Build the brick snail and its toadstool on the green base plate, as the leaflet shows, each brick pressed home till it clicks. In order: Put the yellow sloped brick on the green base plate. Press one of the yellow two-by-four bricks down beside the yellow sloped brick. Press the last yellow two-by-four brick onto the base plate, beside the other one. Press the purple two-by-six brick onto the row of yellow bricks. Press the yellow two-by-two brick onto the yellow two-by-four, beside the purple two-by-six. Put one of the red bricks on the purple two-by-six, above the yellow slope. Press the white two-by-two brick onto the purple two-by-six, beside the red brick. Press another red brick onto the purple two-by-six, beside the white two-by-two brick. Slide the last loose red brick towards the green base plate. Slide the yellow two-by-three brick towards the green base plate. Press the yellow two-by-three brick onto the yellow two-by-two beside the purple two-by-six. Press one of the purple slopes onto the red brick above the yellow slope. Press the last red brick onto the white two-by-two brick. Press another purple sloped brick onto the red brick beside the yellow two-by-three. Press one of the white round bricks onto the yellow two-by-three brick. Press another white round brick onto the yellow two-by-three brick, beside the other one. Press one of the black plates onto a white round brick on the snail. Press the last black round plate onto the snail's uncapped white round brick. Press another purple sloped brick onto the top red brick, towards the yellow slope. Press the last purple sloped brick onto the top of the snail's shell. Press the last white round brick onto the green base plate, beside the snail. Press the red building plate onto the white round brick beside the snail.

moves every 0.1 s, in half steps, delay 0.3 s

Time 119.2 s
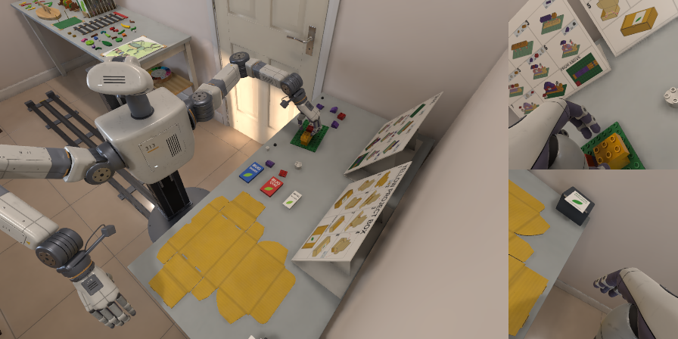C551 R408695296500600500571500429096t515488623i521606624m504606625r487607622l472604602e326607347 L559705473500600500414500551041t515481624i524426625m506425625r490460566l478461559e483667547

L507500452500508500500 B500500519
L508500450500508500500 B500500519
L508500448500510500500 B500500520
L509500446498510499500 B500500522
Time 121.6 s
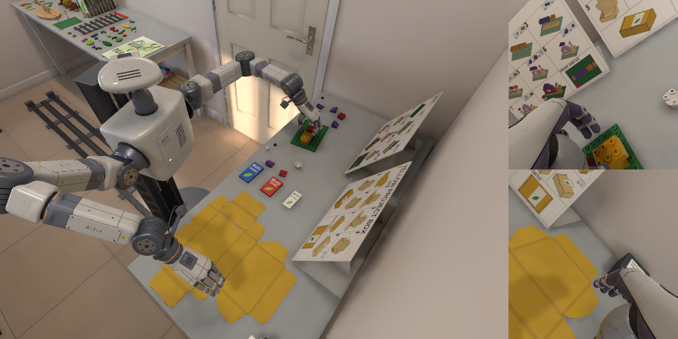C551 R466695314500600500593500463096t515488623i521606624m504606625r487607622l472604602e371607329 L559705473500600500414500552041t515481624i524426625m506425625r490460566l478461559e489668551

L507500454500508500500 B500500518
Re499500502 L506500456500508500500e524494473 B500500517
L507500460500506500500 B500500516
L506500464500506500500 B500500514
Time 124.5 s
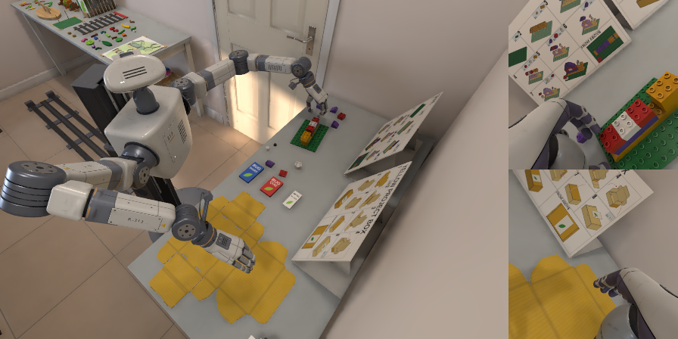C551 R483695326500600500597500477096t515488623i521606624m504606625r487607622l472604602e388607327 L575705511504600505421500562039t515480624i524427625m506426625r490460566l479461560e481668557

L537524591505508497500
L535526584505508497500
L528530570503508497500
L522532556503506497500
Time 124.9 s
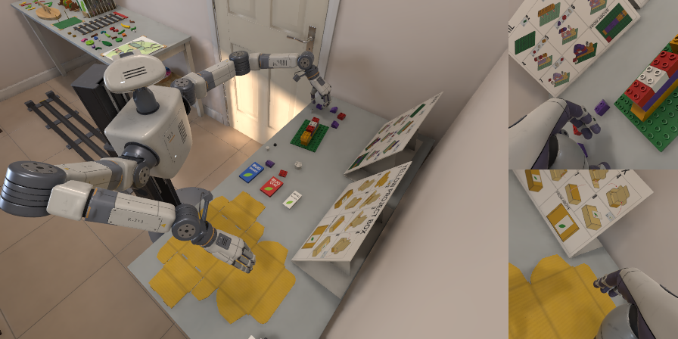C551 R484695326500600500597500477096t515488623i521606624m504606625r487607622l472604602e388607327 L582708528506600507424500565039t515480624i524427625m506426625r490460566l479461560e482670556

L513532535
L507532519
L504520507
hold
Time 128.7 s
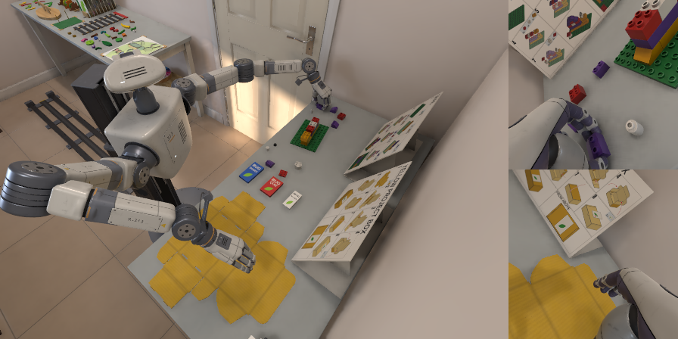C551 R484695326500600500597500477096t515488623i521606624m504606625r487607622l472604602e388607327 L587724541509599509428500569025t515472624i523432625m506432625r490460560l479460554e486677551

L484452452500492500500e481474524
L474444428500488500500r499499499l500499498e478474527
L468446408500486500500e479478523
L466448399498484499500e487480515
L466452399498484501500r500499499e494480507
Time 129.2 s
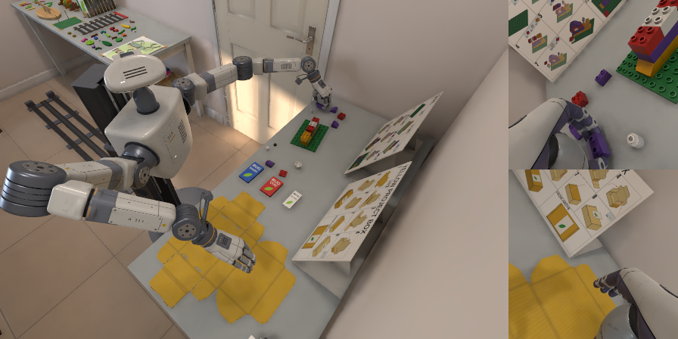C551 R484695326500600500597500477096t515488623i521606624m504606625r487607622l472604602e388606327 L585717535508599509425500566025t515472624i523432625m506432625r490459557l479459553e483673555

L467456402498484501500
L469462408499484502500
L473472418499486502500
L478488436499490502500
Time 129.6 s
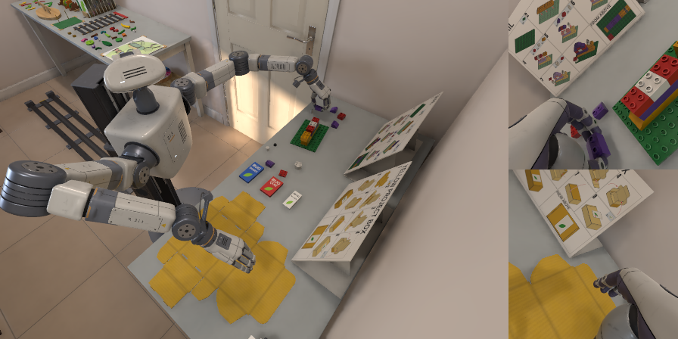C551 R483695326500600500597500477096t515488623i521606624m504606625r487607622l472604602e388607327 L578707515507599510418500558025t515472624i523432625m506432625r490458556l478458551e481669557

L485504456498494499500
L492512475498496499500
L496512491
L499506498
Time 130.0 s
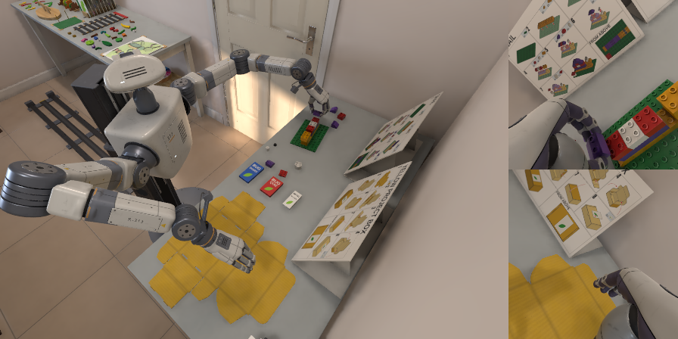C551 R484695326500600500597500477096t515488623i521606624m504606625r487607622l472604602e388607327 L573703500506599510413500550025t515472624i523432625m506432625r490458556l478458551e483667555

hold
hold
hold
L502508501
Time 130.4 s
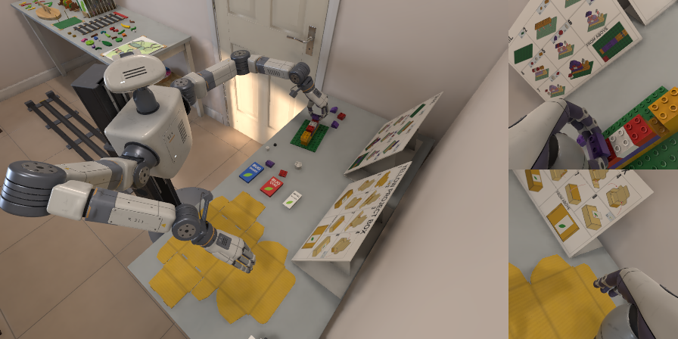C551 R484695326500600500597500477096t515488623i521606624m504606625r487607622l472604602e388607327 L572704497506599509413500549025t515472624i523432625m506432625r490458556l478458551e483668555

L499516502500502500500
L499516502
L500510500
L502504501
L501502502
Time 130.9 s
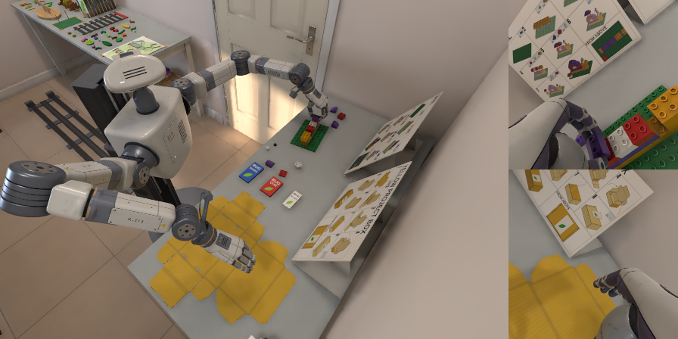C551 R484695326500600500597500477096t515488623i521606624m504606625r487607622l472604602e388607327 L572706498506599509413500550025t515472624i523432625m506432625r490458556l478458551e483669555

L499502502
L498502499
L498502501
hold
L499506502
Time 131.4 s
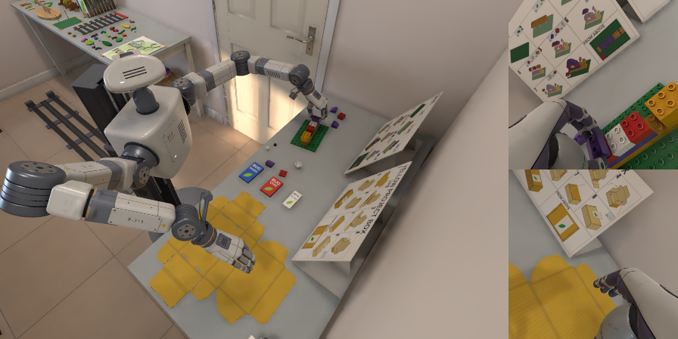C551 R484695326500600500597500477096t515488623i521606624m504606625r487607622l472604602e388607327 L572707498506599509413501550025t515472624i523432625m506432625r490458556l478458551e483669555

L500510500
L499524502501500502500
L497538503503500505500
L496538505
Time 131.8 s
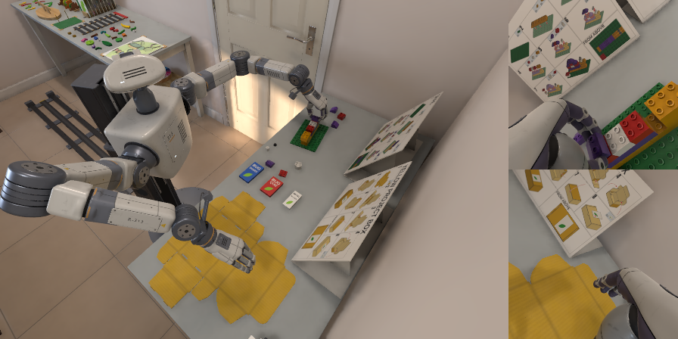C551 R483695326500600500597500477096t515488623i521606624m504606625r487607622l472604602e388607327 L572707498506599509413501550025t515472624i523432625m506432625r490458556l478458551e483669555

hold
hold
L499516502501500502500t503476492i499512497m500513496r500499500
L502504501499500502500t501491498i500504499m500504499
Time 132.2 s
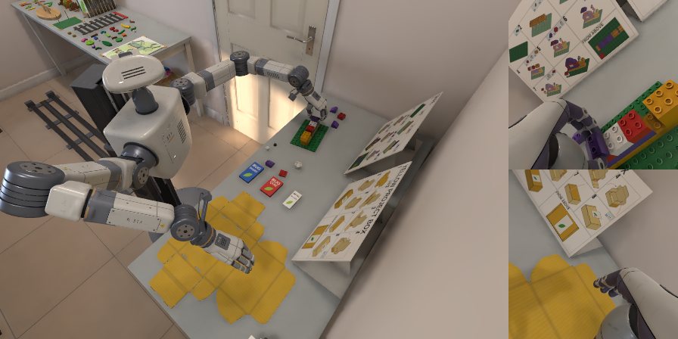C551 R483695325500600500597500477096t515488623i521606624m504606625r487607622l472604602e388606327 L571708498507599510413501550025t515472624i523432625m506432625r490458556l478458551e483670555

L502500501t500501500i500499500m500499500r500501500
L502498501t500503500i500497500m500497500r500501500
L507478504499494502500t500504500i500495500m500495500e505484497
L518458509495484503500t500511500i500490500m500490500r500500503l500501504
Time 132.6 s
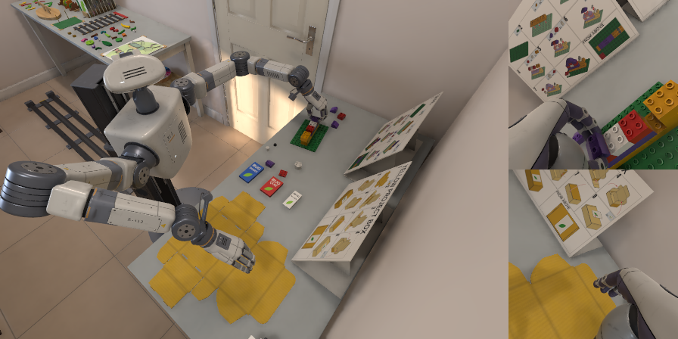C551 R483695326500600500597500477096t515488623i521606624m504606625r487607622l472604602e388607327 L572708498506599509413501550028t515474624i523431625m506431625r490458556l478458551e483670555

L534456520491470504500t500512500i500494500m500494500r500501504l500501503
L546470527486456506500t500507500r500501507l501502506
L555484534482448505500t500501500l500501503
L557496535481444503500r500500504l500500503
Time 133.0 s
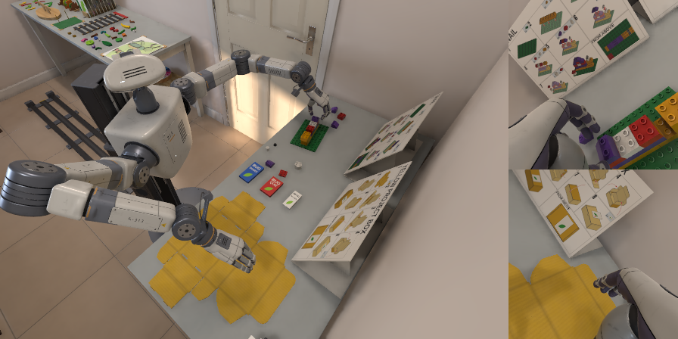C551 R483695326500600500597500477096t515488623i521606624m504606625r487607622l472604602e388606327 L575702500503600506408500540046t515483624i523422625m506422625r490459559l478459554e485667553

L556506536481442501500l500500502
L557510535481444501500r500500502l501501502
L557514535480444498500l500500501
L556518536480444497500l500500501e519500470
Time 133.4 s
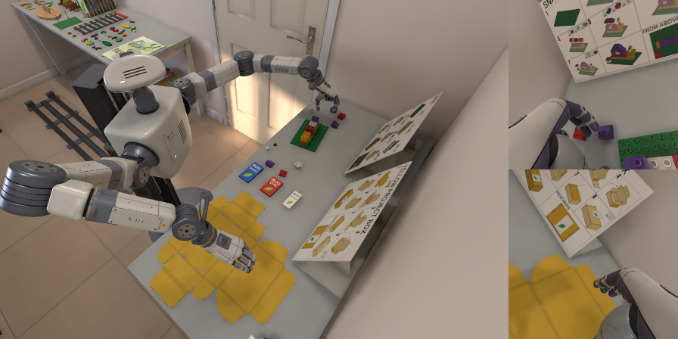C551 R484695326500600500597500477096t515488623i521606624m504606625r487607622l472604602e388606327 L586700506500600494400500503047t515485624i523422625m506422625r490459564l478460558e489667548

L554524536483444493500
L554526536484444491500
L549530532484446491500
L546532529486450490500
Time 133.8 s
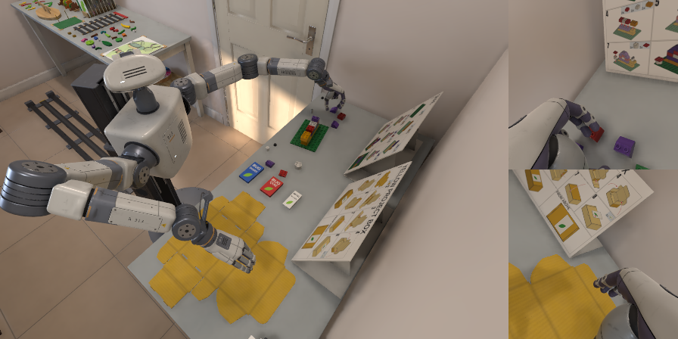C551 R484695326500600500597500477096t515488623i521606624m504606625r487607622l472604602e388606327 L598704513507598481407500465047t515484624i523422625m506422625r490459566l478461559e493667542

L541536524488456490500
L534538520492466492500
L522540512495478495500
L510536507497488495500
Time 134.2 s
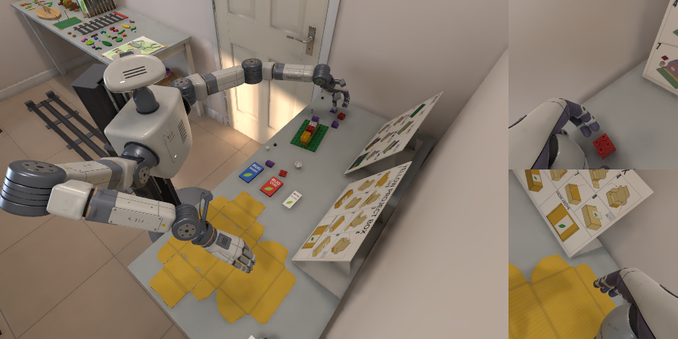C551 R484695326500600500597500477096t515488623i521606624m504606625r487607622l472604602e388606327 L608710519520595476424499435047t515484624i523422625m506422625r490459566l478461559e498670535

L503522503499494498500
L501510502
hold
hold
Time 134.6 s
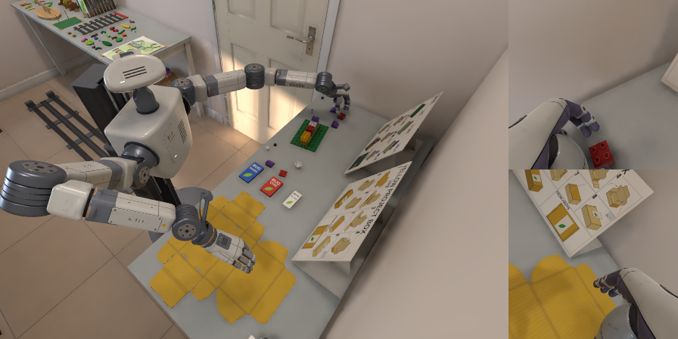C551 R484695326500600500597500477096t515488623i521606624m504606625r487607622l472604602e388606327 L611717521526593475432500427047t515484624i523422625m506422625r490459566l478461559e499673532

hold
L500518500t500495500i500505500m500504500
L500534500
L500536500i500505500m500504500
L501522498t500496500i500505500m500504500
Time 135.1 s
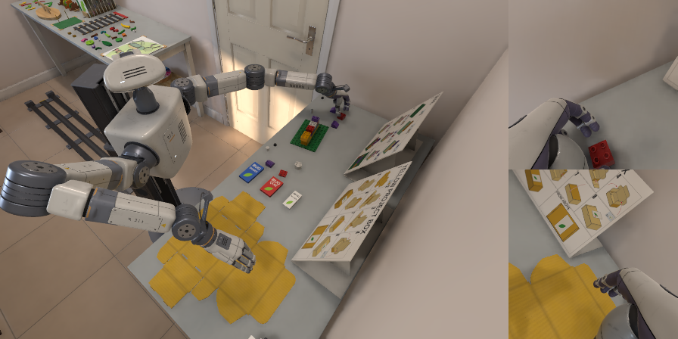C551 R484695326500600500597500477096t515488623i521606624m504606625r487607622l472604602e388606327 L611717521526593476432500426047t515484624i523422625m506422625r490459566l478461559e499674532

Lm500504500
L498502499t500497500i500504500m500504500
Lt500497500i500504500m500504500
Lt500496500i500504500m500504500
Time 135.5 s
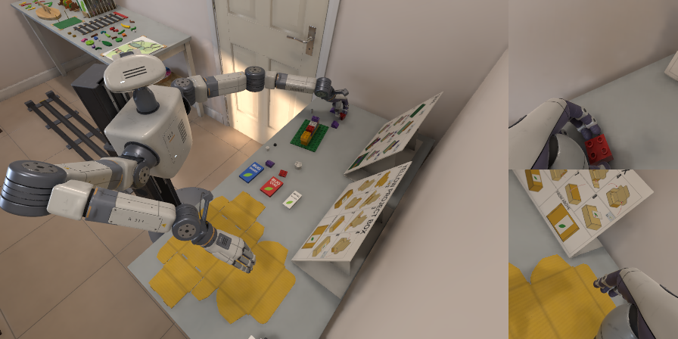C551 R484695326500600500597500477096t515488623i521606624m504606625r487607622l472604602e388606327 L611723521526593476432500426035t515479624i523429625m506428625r490459566l478461559e499676531

Lt500501500i500502500m500504500
L499496498t500495499i500503499m500502499
L491476493500508500500t501482495i499508497m500507497r500500498l501500498e493482519
L479452486500520500500t503469490i499514496m500512495r500500497
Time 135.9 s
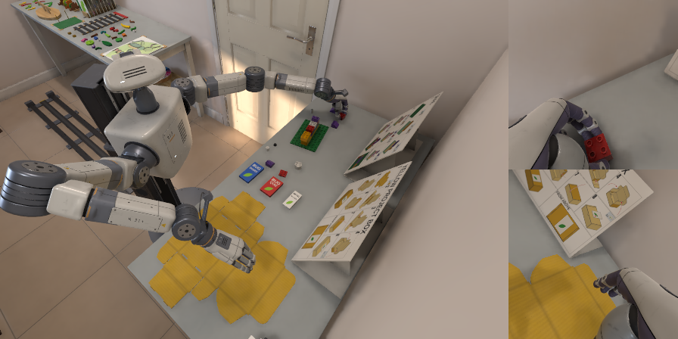C551 R484695326500600500597500477096t515488623i521606624m504606625r487607622l472604602e388606327 L611723521526593476432500426029t515477624i523433626m506433625r490459566l478461559e499676531

L459436476500538500500t504467488i498515495m499514494l501500497
L442434461500552500500i498516495m499515494r500500497
L433440456500562500500i498517495r500500497l501500498
L434446453498564499500l500500498
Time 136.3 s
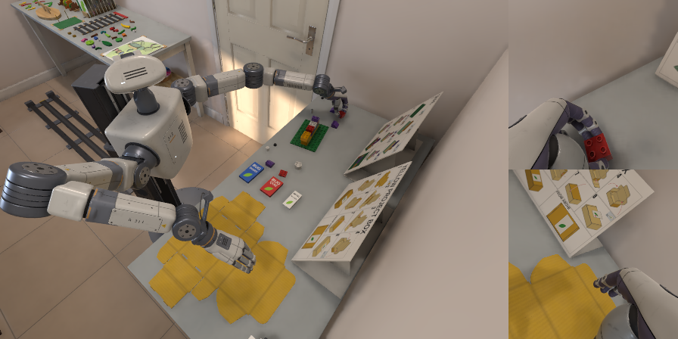C551 R484695326500600500597500477096t515488623i521606624m504606625r487607622l472604602e387607327 L607715518523593473423500436026t515474624i524434625m506433625r490459563l479461557e496673538

L432452452498566499500r500500497l500500498
L432458452498566499500
L430462452500566500500t503468488r500499497l500499498
L433468450499566502500e483496516
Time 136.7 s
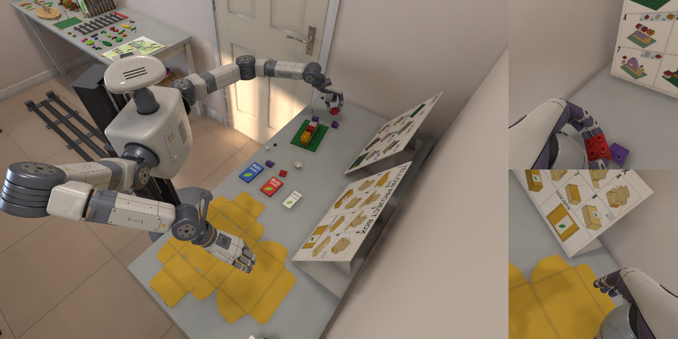C551 R484695326500600500597500477096t515488623i521606624m504606625r487607622l472604602e387607327 L593704508510593466404500474026t515474624i524434625m506433625r490460560l479461554e488671550

L435476451498562501500e491498510
L440486454498560501500t504468488i497517494r499499498l500499499e495502505
L447502460499552502500e498506501
L455514467499544502500
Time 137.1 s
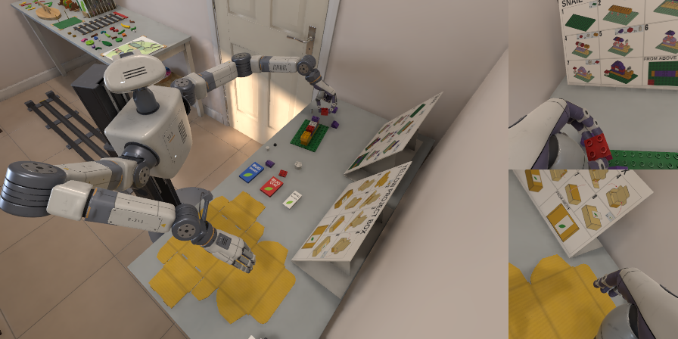C551 R484695326500600500597500477096t515488623i521606624m504606625r487607622l472604602e388606327 L579698498494593465402500518026t515474624i524434625m506433625r490459558l479460552e484670554

L471528477500528500500
L485536487498516499500
L495530496
L498516499
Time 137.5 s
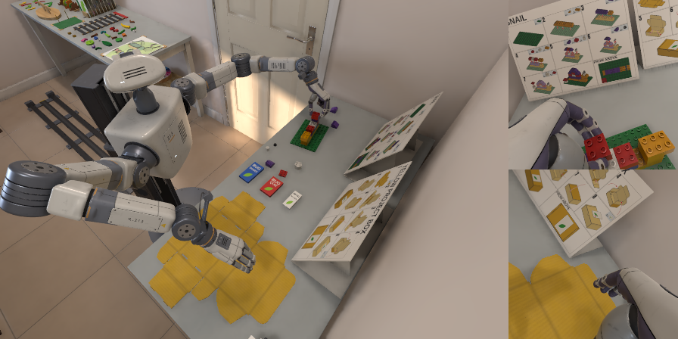C551 R484695326500600500597500477096t515488623i521606624m504606625r487607622l472604602e388607327 L569700492483593468411500546026t515474624i523434625m506433625r490458556l478459552e484672554

hold
hold
hold
L505508504502498501500
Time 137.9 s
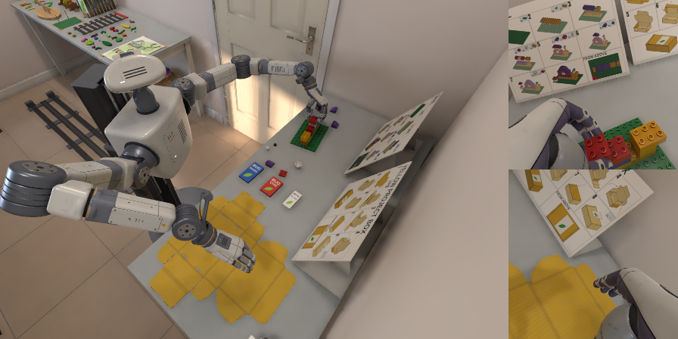C551 R484695326500600500597500477096t515488623i521606624m504606625r487607622l472604602e388607327 L568704491483593468413501549026t515474624i523434625m506433625r490458556l478459552e483674555

L507514504
L505516504501498502500
L501510502
L501506502
hold
